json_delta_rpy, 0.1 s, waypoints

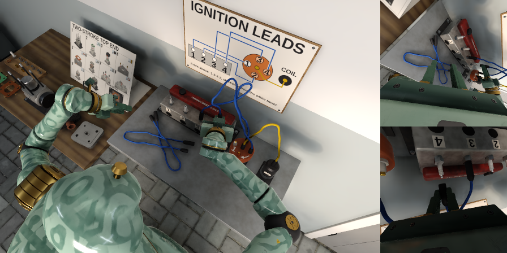R 624 22 167, 80 31 -51, -37 93 -1, 17. L 437 334 206, 58 -28 -77, 39 -73 56, 34. Base. Camera 160 -168 948, 41 29 -86, 56 -83 -1

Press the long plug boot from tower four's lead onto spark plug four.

{"right": {"position": {"x": -3.9, "y": 2.2, "z": -8.0}, "rotation": {"roll": -0.2, "pitch": 0.4, "yaw": 0.1}, "grip": 0.00}, "left": {"position": {"x": -0.7, "y": 0.0, "z": -0.3}, "rotation": {"roll": -0.1, "pitch": -0.1, "yaw": 0.0}}, "base": {"forward": 0.1, "left": -0.2, "turn_left": 0.0}}
